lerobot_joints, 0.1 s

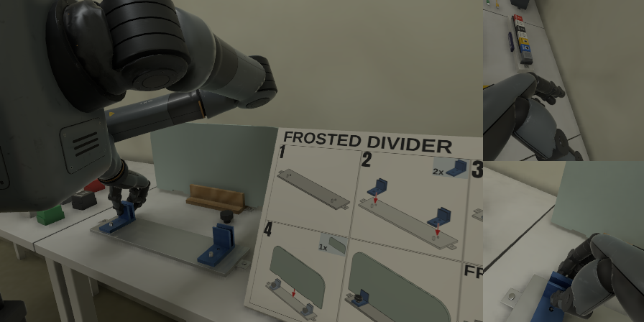R joints 68 44 -89 129 -154 92 -41, 393 -16 45, 18 27 -95, 89 -46 3, 15, tips 16 28 124, 25 60 124, 6 60 123, -14 43 56. L joints 34 70 -7 129 -122 75 -45, 538 126 374, 54 -75 -38, -63 -66 40, 96, tips 17 13 122, 29 -106 123, 6 -107 125, -18 -107 121. Torso joints 669. Base. Camera -323 -357 363, 96 5 -28, 4 -100 -5
{"right_j1.pos": 68.4, "right_j2.pos": 44.1, "right_j3.pos": -89.0, "right_j4.pos": 129.0, "right_j5.pos": -154.4, "right_j6.pos": 92.1, "right_j7.pos": -41.4, "right_grip.pos": 16, "right_thumb_x.pos": 16.3, "right_thumb_y.pos": 28.2, "right_thumb_z.pos": 123.5, "right_index_x.pos": 24.7, "right_index_y.pos": 59.9, "right_index_z.pos": 123.6, "right_middle_x.pos": 5.6, "right_middle_y.pos": 59.9, "right_middle_z.pos": 123.1, "right_ring_x.pos": -13.6, "right_ring_y.pos": 42.9, "right_ring_z.pos": 56.1, "left_j1.pos": 34.5, "left_j2.pos": 69.5, "left_j3.pos": -7.1, "left_j4.pos": 128.9, "left_j5.pos": -121.7, "left_j6.pos": 75.2, "left_j7.pos": -45.0, "left_grip.pos": 100, "left_thumb_x.pos": 16.8, "left_thumb_y.pos": 12.6, "left_thumb_z.pos": 122.0, "left_index_x.pos": 29.1, "left_index_y.pos": -106.0, "left_index_z.pos": 123.5, "left_middle_x.pos": 5.6, "left_middle_y.pos": -106.9, "left_middle_z.pos": 124.6, "left_ring_x.pos": -18.0, "left_ring_y.pos": -107.0, "left_ring_z.pos": 121.0, "t1.pos": 668.7, "forward.pos": 0.0, "left.pos": 0.0, "turn_left.pos": 0.0}

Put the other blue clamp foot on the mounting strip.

{"right_j1.pos": 68.4, "right_j2.pos": 44.1, "right_j3.pos": -89.0, "right_j4.pos": 128.9, "right_j5.pos": -154.2, "right_j6.pos": 92.0, "right_j7.pos": -41.5, "right_grip.pos": 19, "right_thumb_x.pos": 16.2, "right_thumb_y.pos": 26.5, "right_thumb_z.pos": 123.7, "right_index_x.pos": 24.7, "right_index_y.pos": 62.0, "right_index_z.pos": 123.6, "right_middle_x.pos": 5.6, "right_middle_y.pos": 62.0, "right_middle_z.pos": 123.2, "right_ring_x.pos": -13.5, "right_ring_y.pos": 42.9, "right_ring_z.pos": 56.0, "left_j1.pos": 34.5, "left_j2.pos": 69.5, "left_j3.pos": -7.1, "left_j4.pos": 128.9, "left_j5.pos": -121.6, "left_j6.pos": 75.2, "left_j7.pos": -45.0, "left_grip.pos": 100, "left_thumb_x.pos": 16.8, "left_thumb_y.pos": 12.6, "left_thumb_z.pos": 122.0, "left_index_x.pos": 29.1, "left_index_y.pos": -105.9, "left_index_z.pos": 123.5, "left_middle_x.pos": 5.6, "left_middle_y.pos": -106.9, "left_middle_z.pos": 124.6, "left_ring_x.pos": -18.0, "left_ring_y.pos": -107.0, "left_ring_z.pos": 121.0, "t1.pos": 668.6, "forward.pos": 0.0, "left.pos": 0.0, "turn_left.pos": 0.0}
